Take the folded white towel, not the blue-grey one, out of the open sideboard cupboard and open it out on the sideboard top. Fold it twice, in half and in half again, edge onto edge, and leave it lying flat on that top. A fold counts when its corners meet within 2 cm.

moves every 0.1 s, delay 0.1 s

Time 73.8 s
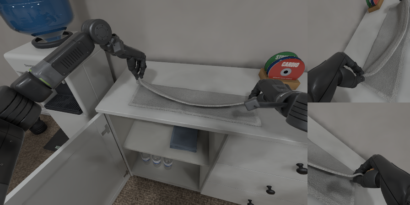C544 R582593342509590543520456588000t517541626i523553626m508550625r487547622l473549609e623549240 L481584379503600502417504444000t516463625i521447626m508449626r487453621l473451609e411560309

R512478534495500501500 L504493525505484495500e508495504
R513485538496500501500 L506494530506483495500
R513491539496500501500e479492528 L507497532506484495500
R512499539496500501500e477497529 L508502534507484496500
R511506538496500500500e475502529 L509508535508484496500
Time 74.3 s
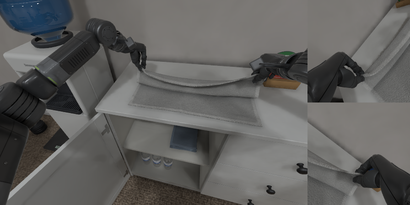C544 R588582359507594534520465591000t517541626i523553626m508550625r487547622l473549609e616542250 L483581391510599511436515425000t516462625i522447626m509448626r487453621l473451609e415558311

R510514535497500500500e474509530 L509514534508485496500
R510520533498501500500 L509521532508487496500
R509524529 L508524529507490497500
R507527526 L507528525506493497500
R506526521 L505526520505496498500
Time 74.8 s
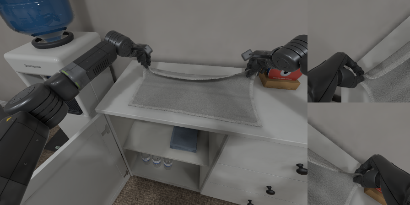C544 R594588378506596528521471593000t517541626i523553626m508550625r487547622l473549609e603547265 L488588410513596526458529414000t515462625i522447626m509448626r487453621l473451609e427562314

R504523515 L504524515504498499500
R503517510 L503517510
R501512506 L502512506
R501506502 L501506503
R500502499 L500501500501500500500
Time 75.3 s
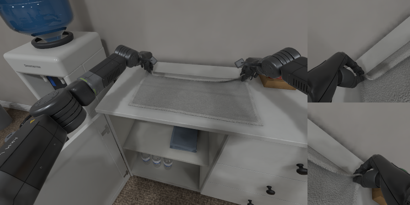C544 R596601387506596529521471593000t517541626i523553626m508550625r487547622l473549609e595555271 L491601419514594532464535414000t515462625i522447626m509447626r487453621l473451609e436567314

hold
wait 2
L500499498
hold
L501498497
hold
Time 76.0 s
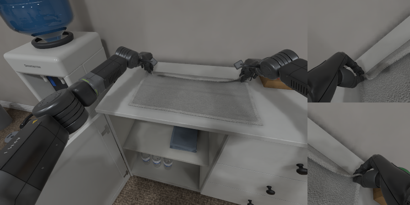C544 R596602387506596529521471593000t517541626i523553626m508550625r487547622l473549609e594555272 L491602420514593533463536414000t515462625i522447626m509447626r487453621l473451609e437567314

L500498497
hold
hold
hold
Rt503539479i496477489m497490494r500502500l499501500 L500498499t505461479i497522489m496512493r500498500l499498500
R500498499t500519491i497491496m497500498r500508500l498508501 L500498500t502480491i498508496m496502496r500491501l498492501
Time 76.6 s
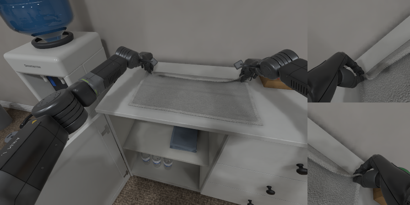C544 R596602387506596529521471593000t517541626i523553626m508550625r487547622l473549609e594555272 L491602420514593533463536414000t515462625i522447626m509447626r487453621l473451609e436567314

R501498501t499494498i499509500m498512500r499517500l499515501 L501498501t501504499i499490500m497490499r499484501l499483501
R501498502501500500500t499485499i500514500m500517501r500518500l499517500 L500498502501500499500t501513500i500487500m499488500r500481501l500481500
R501498503t500482499i500518500m501517501l501512499 L500497502t502515500i500485499m500486500r500488499l501488499
R501497503502500500500t499487500i500509499m501509500r501506500l501507499 L501497502502500499500i500492499m500492500l501494499
R501497505504500499500t500496500i500501499m501503500 L502497504504500499500t500503500i500498499m500497500
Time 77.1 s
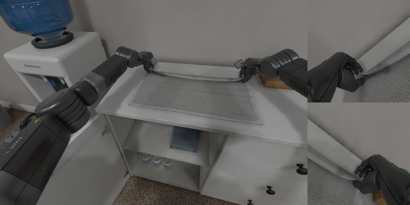C544 R597601389506595529521470593021t515530624i521566626m503565625r487566622l472567609e593556273 L491601421514593534464537414021t515471624i521434626m504435625r487434622l472432610e439567314

R502497506507500498500 L501497506507500498500
R502496507508500498500 L501496507508499497500m500501500
R502493507508500499500t500501500m500499500 L501493507507499497500i500501500
R500483503505500499500 L501484502504500498500
R498475495501499500500e505486498 L499474495
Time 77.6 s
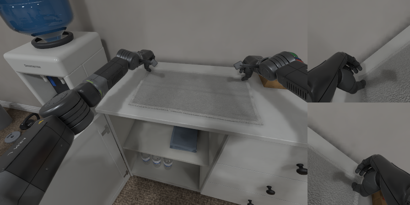C544 R599599393509592539520460589027t515526624i521567625m504568625r487568622l473570609e591557274 L492600426518589543466546418027t515474624i521432625m504432625r487433621l472430609e441568314

R496471482498496500500 L494471482498503501500
R495477468494493500500 L489476469494507503500
R493483456492490500500 L485483457492510505500e455493493
R490490449490487501500 L483490450491513506500e453494490
R490493446490486501500 L482494448490513506500e457495488
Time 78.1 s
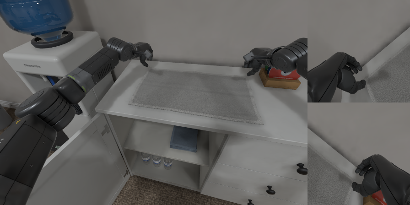C544 R596589383506593535512465593026t515526624i521567625m504567625r487568622l473570609e603548265 L488588415518591537458541419026t515474624i521433625m504432625r487433621l472430609e426565313

R490495446490485501500 L482495447489514506500
R490496447490485500500 L482496447489514506500
R491499446489484500500e521496471 L481498448490515506500
R491502447489484499500 L481503449491515507500
R492506447490483498500 L481506449491516508500
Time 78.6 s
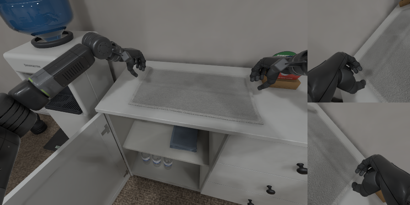C544 R591587356498598519488481597026t515526624i521567625m504567625r487568622l473570609e618545248 L478587389514597518436523426026t515474624i521433625m504432625r487433621l472430609e405563306

R492509447490482498500 L482509449491516509500
R493509449490483498500 L483509451491515509500e480496486
R494507457492486498500 L486507459493513507500
R496505468494489498500 L489505469494510505500
R498503482496493499500 L494503482
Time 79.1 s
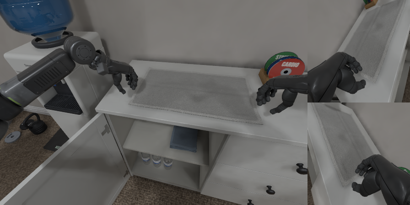C544 R587591331499600503461497592026t515526624i521567625m504567625r487568622l473570609e625546234 L469591365502600503418504443026t515474624i521433625m504432625r487433621l472430609e393562299

R499501494
hold
hold
hold
hold
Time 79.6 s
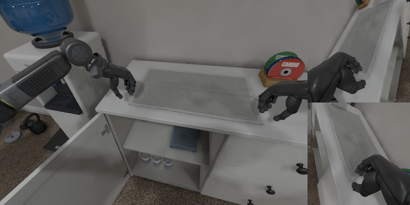C544 R586592326500600500456500590026t515526624i521567625m504567625r487568622l473570609e626547233 L467592361500600500415500447026t515474624i521433625m504432625r487433621l472430609e392562298

hold
L499499500
R500499500
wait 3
R499502501t500494500i500506500m500506500r500506500l500506500 L502502500t500506500i500494500m500494500r500494500l500494500
R499505503501500501500t500493500i500507500m500507500r500507500l500507500 L503505502501500499500t500507500i500493500m500493500r500493500l500493500
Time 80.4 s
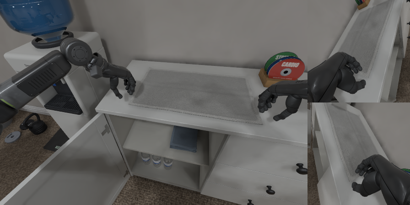C544 R586592327500600500456500590026t515526624i521567625m504567625r487568622l473570609e626547233 L467592361500600500415500447026t515474624i521433625m504432625r487433621l472430609e392562298

R498510505502500501500e499502503 L505510503
R498513507503500501500 L507514504501500498500
R497515508503500501500 L508515504502500498500
R497515508502500501500 L507515504502500498500
R498515505502500501500 L505514503501500498500
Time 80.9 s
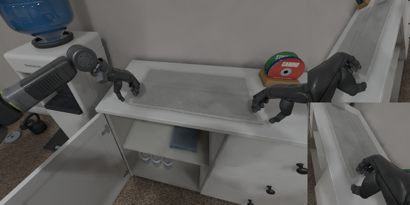C544 R586597330498600503456497590040t515519624i521574625m504574625r487574622l473577609e626549234 L470598363503600501415503447040t515481624i521426625m504426625r487426621l472423609e393565298

R499513503 L503514502
R500511500 L501511500
R500507500 L500507499
R500503499
hold
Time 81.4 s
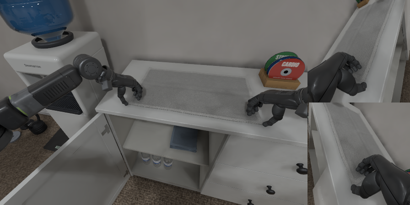C544 R585604332497600505456495590040t515519624i521574625m504574625r487575622l473577609e625552236 L472604364504600502415505447040t515481624i521426625m504426625r487426621l472423609e393568298

hold
R499500500t500503500i500497500m500498500r500497500l500497500 L501501499t500497500i500502500m500503500r500502500l500502500
R498499501t500505500i500495500m500495500r500494500l500495500 L502500500t500495500i500504500m500505500r500504500l500504500
R498499502i500495500l500495500 L503500501i500504500r500504500
R498499503t500504500i500495500m500495500r500494500l500495500 L503499501t500495500i500504500m500505500r500504500l501505500
R498499502t500503500i500495500m500495500r500494500l500495500 L502499501t500496500i500504500m500505500r500504500l501505500
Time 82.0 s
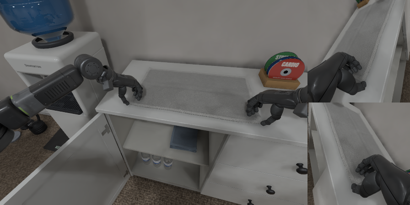C544 R585604333497600505456495590032t515523624i521570625m504570625r487570622l473572609e625552237 L473604365504600502415505447033t515477624i521429625m504430625r487429621l472427609e394568299

R499499502t500503500i500495500m500496500r500494500l500495500 L502499501t500496500i500504500m500505500r500504500l500505500
R499499502t500503500i500495500m500496500r500494500l500495500 L503499501t500496500i500504500m500505500r500504500l500505500
R498499502t500503500i500494500m500496500r500494500l500495500 L503499500t500496500i500504500m500505500r500504500l500505500
R498499502t500504500i500494500m500496500r500494500l500495500 L503499500t500496500i500504500m500505500r500504500l500506500
R498499502t500504500i500494499m500496500r500494500l500495500 L502499501t500496500i500504500m500505500r500504500l500506500
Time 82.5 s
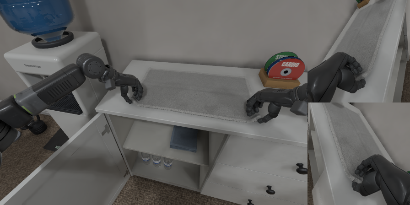C544 R584604334497600505456495590021t515527624i521563626m504563625r487560622l473565609e624552238 L474604366504600502415505447020t515472624i521436625m504437625r487435621l472434609e395568300

R499499502t500504500i500494499m500496500r500494500l500495500 L502499501t500496500i500504500m500505500r500504500l500506500
R499499502t500504500i500494500m500496500r500494499l500495500 L502499501t500495500i500504500m500505500r500504500l500506500
R498499502t500504500m500496500r500494499l500495500 L503499501t500495500i500504500m500505500r500504500l500506500
R498499502t500504500i500495500m500496500r500494500l500495500 L502499501t500495500i500504500m500505500r500504500l500506500
Rt500505500i500494499m500496500l500495500 Lt500495500i500504501m500505500r500505500l500506500
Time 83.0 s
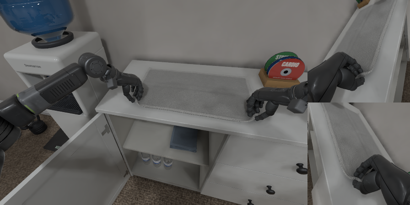C544 R583604336497600505456495590008t515533624i521555626m504557625r487551621l473557609e623552240 L475604367504600502415505447007t515465625i521442625m504444626r487441621l472444610e397568301

Rt500505500i500494499m500496500l500495500 Lt500494500i500504501m500506500r500505500l501505500
Rt500506500i499494499m500496501l500495500 L500500499t500493499i500506499m500506499r500505500
Rt500508499m500495500 Lt500492499i500508498m500502499r500505500
Rt500503499m500494499 Lt501487497m500505498r500506500
Rt501514496i499493498m500497498 Lt503472489i499514494m501509495
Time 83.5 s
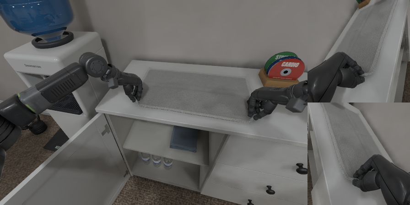C544 R583604336497600505456495590002t515534626i521551626m504552626r487547622l472549609e623552240 L476604367504600502415505447003t515464626i521446626m504447627r487449622l473451610e397568301

Rt503529489i498485494m500493496 L500500499t505459478i497522489m501513493
Rt505542479i497478489m501490494 Lt506455475i497524488m501515492
Rt506544476i498475488m501489494 L500500499t505457475
hold
hold
